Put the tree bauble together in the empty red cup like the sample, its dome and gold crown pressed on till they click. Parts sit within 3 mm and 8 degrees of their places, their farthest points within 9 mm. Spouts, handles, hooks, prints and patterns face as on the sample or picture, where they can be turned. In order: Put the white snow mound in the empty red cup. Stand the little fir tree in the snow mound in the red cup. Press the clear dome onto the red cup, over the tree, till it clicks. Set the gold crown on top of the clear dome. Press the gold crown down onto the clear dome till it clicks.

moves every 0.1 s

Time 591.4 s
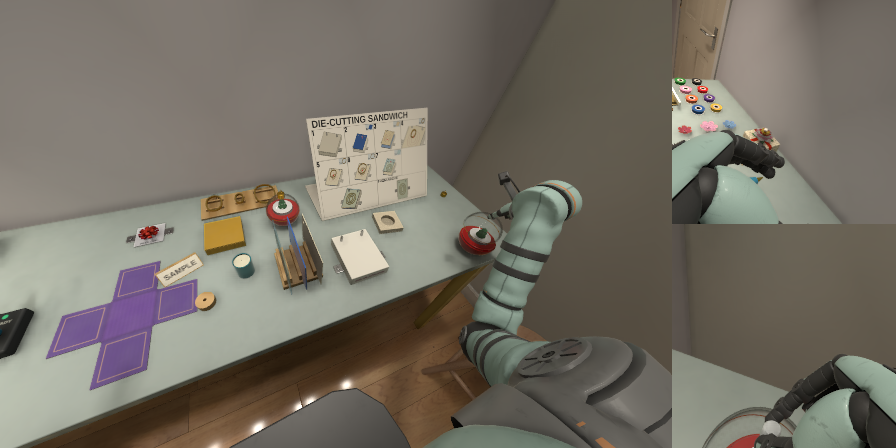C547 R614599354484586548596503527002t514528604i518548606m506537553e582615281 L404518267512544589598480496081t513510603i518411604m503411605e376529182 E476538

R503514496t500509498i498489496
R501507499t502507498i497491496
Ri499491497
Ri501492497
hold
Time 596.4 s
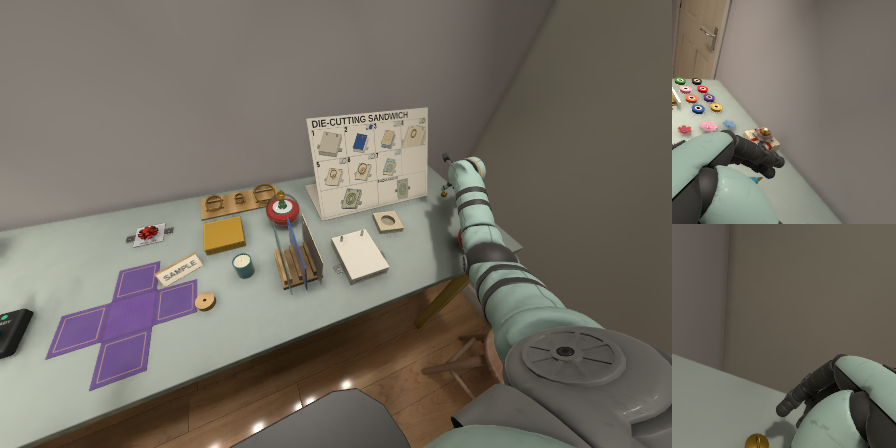C547 R613619412485585550596501526022t513515605i513563605m506537562e583589310 L404518267512544589598480496081t513510603i518411604m503411605e376529182 E476538

hold
R501504503
R501510507501500499500
R500513506
R500515502
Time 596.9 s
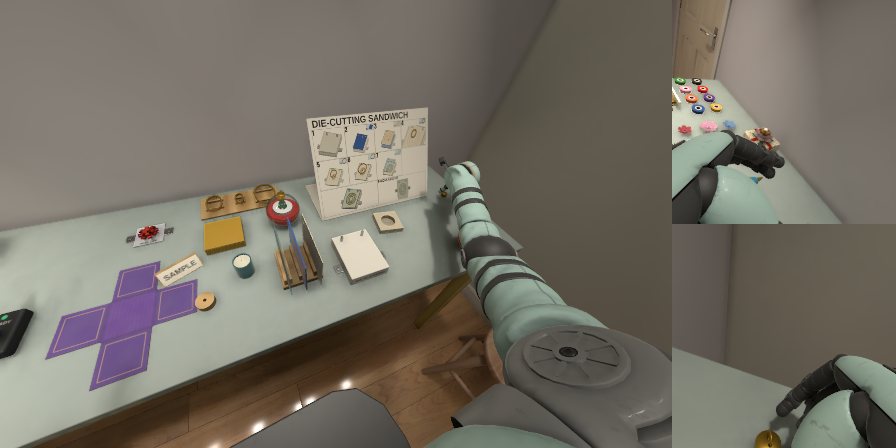C547 R613624415486585551596500526022t513515605i513563605m506537562e582586312 L404518267512544589598480496081t513510603i518411604m503411605e376529182 E476538

R500512500
R500508498
hold
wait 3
Rt500504500i500497500
Rt500506500i500495500
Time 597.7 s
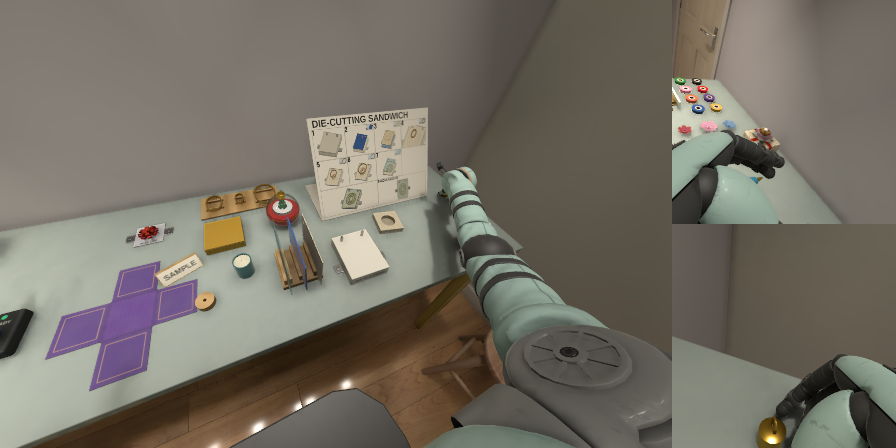C547 R613628415486585551596500526021t513516605i513563605m506537562e581586313 L404518267512544589598480496081t513510603i518411604m503411605e376529182 E476538

hold
Rt500505500i500495500
Rt500505500i500495500
Rt500505500i500495500
Rt500504500i500495500
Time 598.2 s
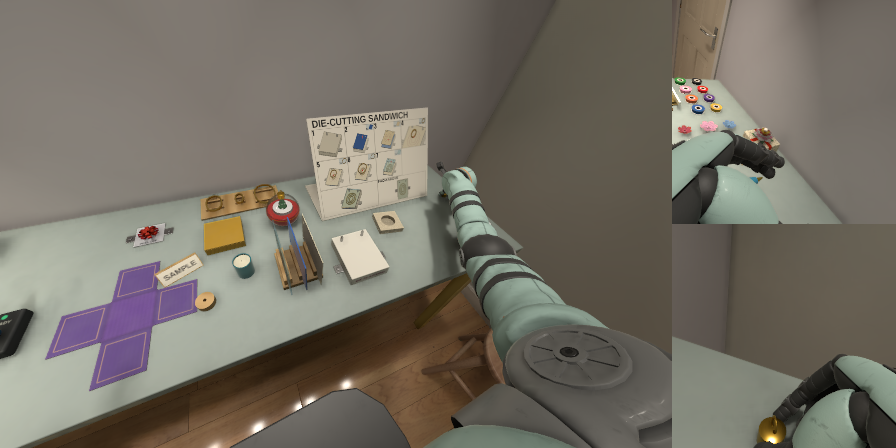C547 R613628415486585551596500526010t513524605i513555605m506537562e581586313 L404518267512544589598480496081t513510603i518411604m503411605e376529182 E476538

Rt500501500i500499500
Rt500505498i501495498
Rt501509497i502491497m500500497
hold
Rt501509498i501492498
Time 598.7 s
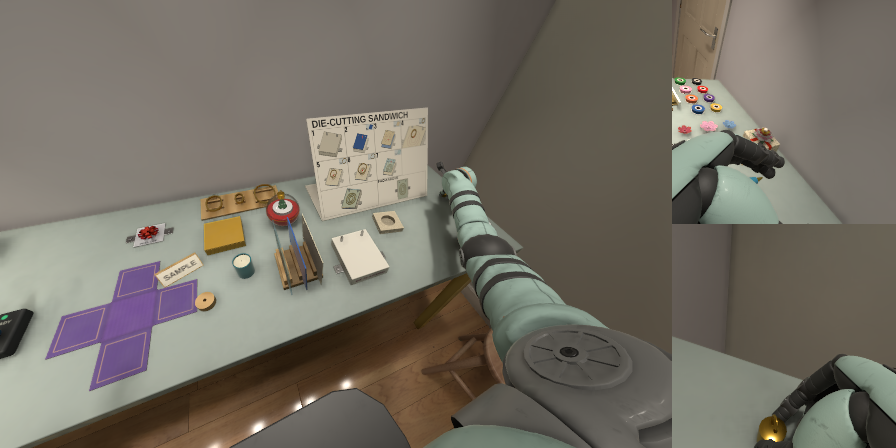C547 R613628415486585551596500526007t513525604i513554605m506537560e581586313 L404518267512544589598480496081t513510603i518411604m503411605e376529182 E476538

Rm500500497
hold
Rm500500497
R500497499
R500489497500498500500m500500497
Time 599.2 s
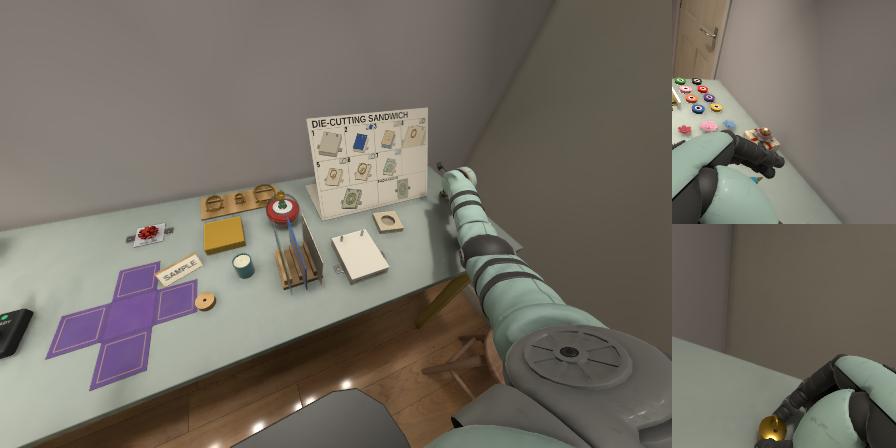C547 R613628415486585551596500526007t513526604i513554605m506537556e581586313 L404518267512544589598480496081t513510603i518411604m503411605e376529182 E476538

R500480493500497500500
R500473480500496500500
R501470466499494500500m500501498
R502472457500493500500e520527465
R501475453500493500500e519524464
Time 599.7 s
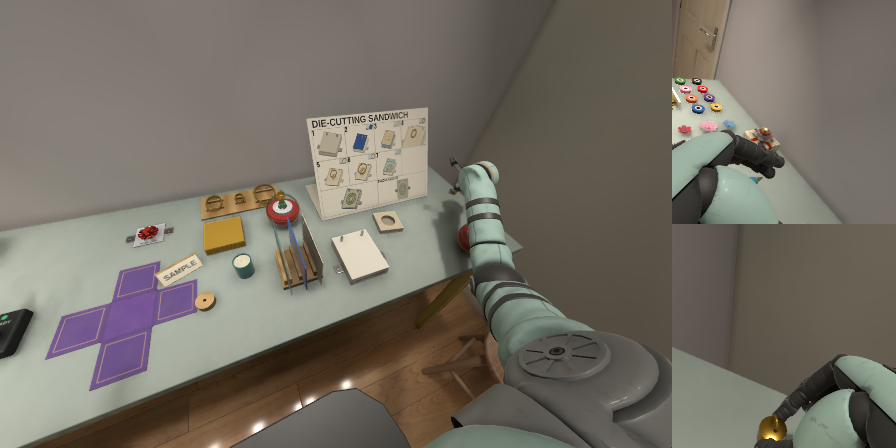C547 R613615402482585549594499535008t513526604i513554605m506538553e589598300 L404518267512544589598480496081t513510603i518411604m503411605e376529182 E476538

R501478452499493500500
R501479451499493500500
R501480451499493500500
R501481451499493500500
R501482452499493500500e511509470
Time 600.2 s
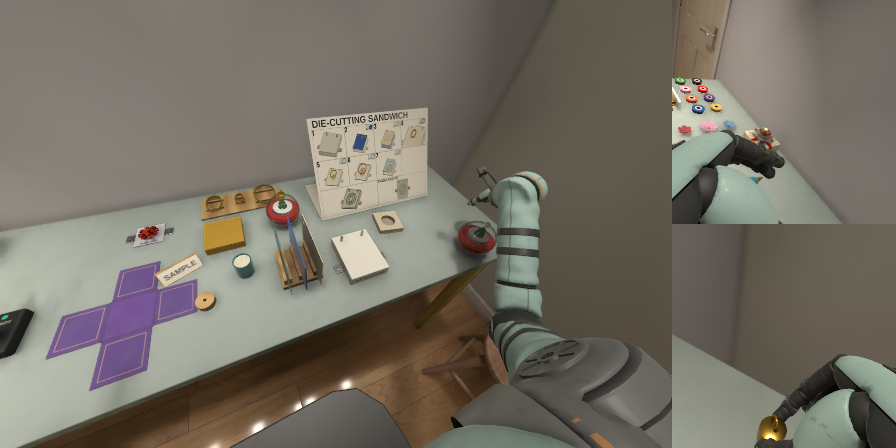C547 R613604375476585546588499547008t513526604i513554605m506538552e595608282 L404518267512544589598480496081t513510603i518411604m503411605e376529182 E476538

R501483453499493500500
R501486458499494500500
R501490465499495500500
R501497476499496500500
R501502486
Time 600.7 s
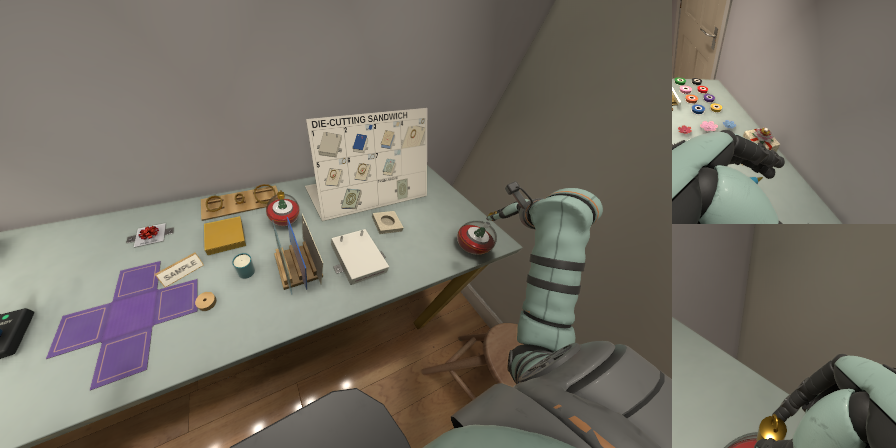C547 R613598355473586543583498556008t513526604i513554605m506538552e599611268 L404518268512544589598480496081t513510603i518411604m503411605e376529182 E476538

R500502494500499501500
hold
hold
hold
R500500499
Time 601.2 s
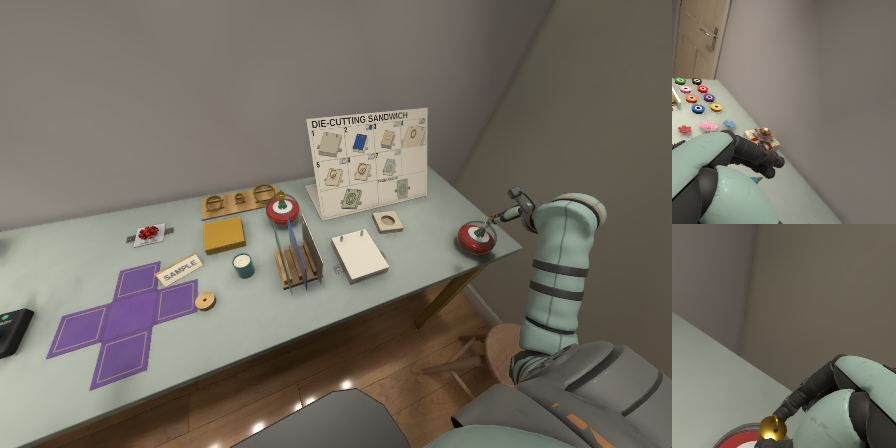C547 R613599354472586543582499557008t513526604i513554605m506538552e599611267 L404518268512544589598480496081t513510603i518411604m503411605e376529182 E476538

R500502500500499500500
R500503501
R499503501500499500500
R499503500
R500503499
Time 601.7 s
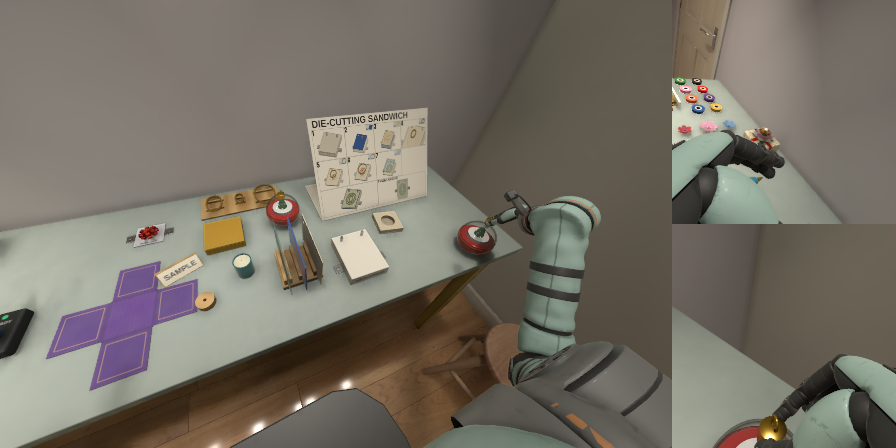C547 R613602354471586542581499558008t513526604i513554605m506538552e598612266 L404518268512544589598480496081t513510603i518411604m503411605e376529182 E476538

R500503499
R500503499
R500503499
R500503499
R500502499
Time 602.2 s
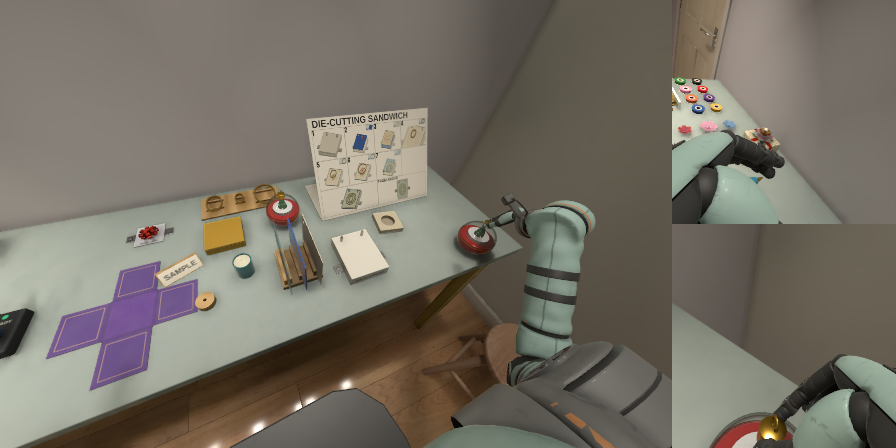C547 R613604354471586542582499558008t513526604i513554605m506538552e597613265 L404518268512544589598480496081t513510603i518411604m503411605e376529182 E476538

hold
hold
Rt501506498i501493498
Rt500502500i500498500
Rt500499500i500501500
Rt500499500
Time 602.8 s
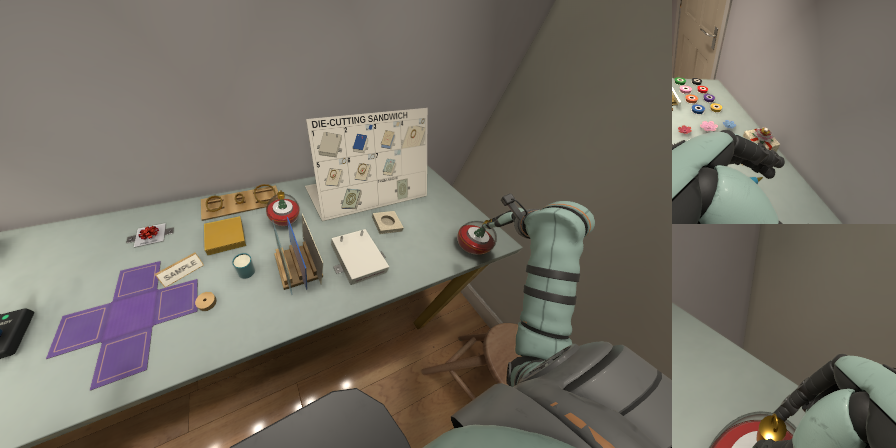C547 R613604354471586542581499558009t513524605i513555605m506538552e597613264 L404518268512544589598480496081t513510603i518411604m503411605e376529182 E476538

Rt500498500i500502500
Rt500498500i500502500
Rt500497500i500503500
Rt500497500i500502500m500499502
Rt500497500m500500505
Rm500500506
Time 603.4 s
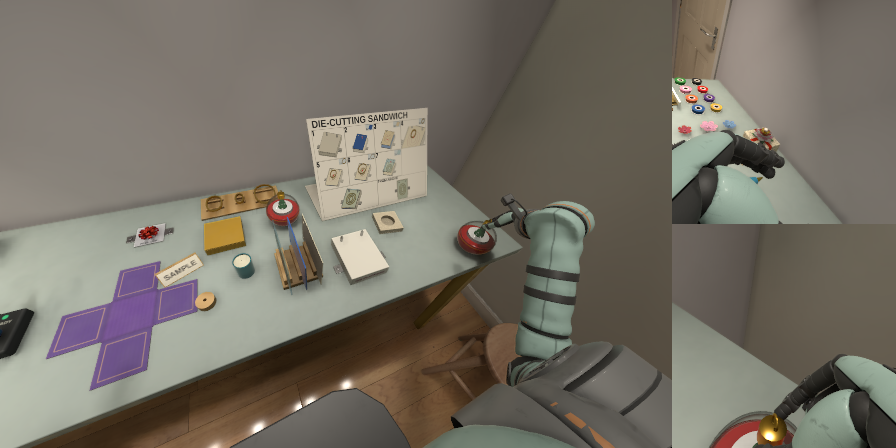C547 R613604354471586542581499558014t513521604i513558605m506537554e597613264 L404518268512544589598480496081t513510603i518411604m503411605e376529182 E476538

Rm500500505
R500497499500503500500m499500505
R500495499500507500500m499500502
R499494499500512500500m500500502
R499494499500515500500
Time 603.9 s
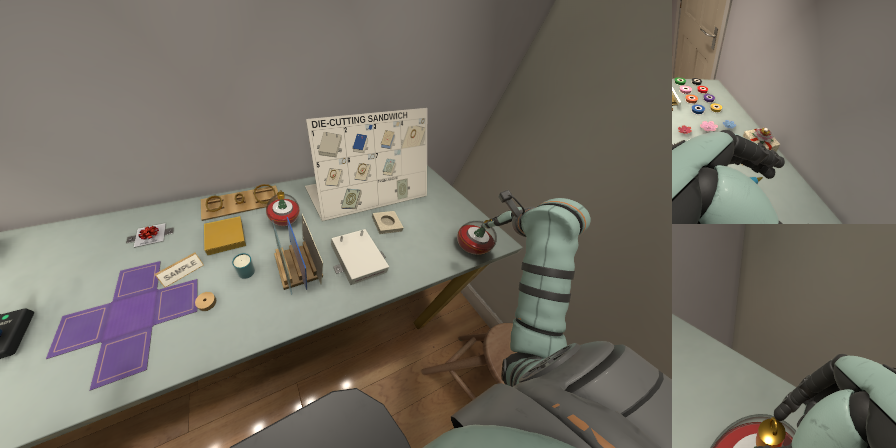C547 R613603354476586545587499549015t513520604i513559605m505537560e595614267 L404518268512544589598480496081t513510603i518411604m503411605e376529182 E476538

R499493499500516500500
R499492499500517500500m500500501
R499492499500517500500
R498492499500516499500
R498493499500516499500m500500501
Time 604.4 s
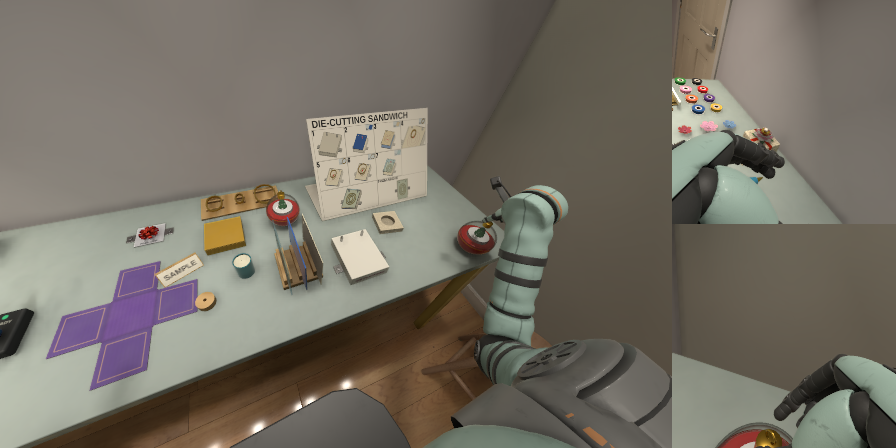C547 R613600354491586550598499520015t513520604i513559605m506537562e587615276 L404518268512544589598480496081t513510603i518411604m503411605e376529182 E476538

R499494499500517500500
R499494499500517500500
R499494499500515500500e485498516
R499496500500509500500
hold
